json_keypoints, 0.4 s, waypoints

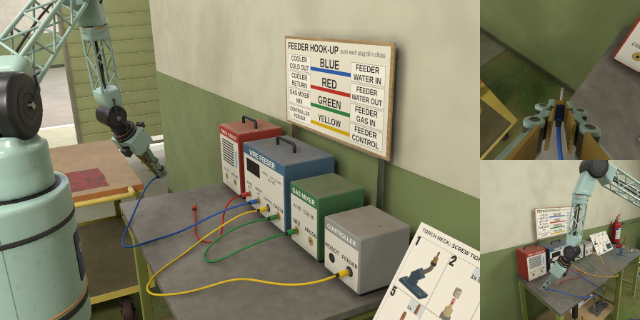R 508 731 106, 50 29 -82, 49 -87 0, 16. Camera 117 -1075 726, 37 88 -31, 92 -40 -5
{"arm": {"points": [447.8, 697.3, 204.3, 499.2, 747.0, 106.3, 516.8, 716.0, 106.3]}}

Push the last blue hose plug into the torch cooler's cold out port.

{"arm": {"points": [585.4, 672.1, 195.4, 655.4, 685.1, 98.3, 656.2, 665.1, 98.2]}}
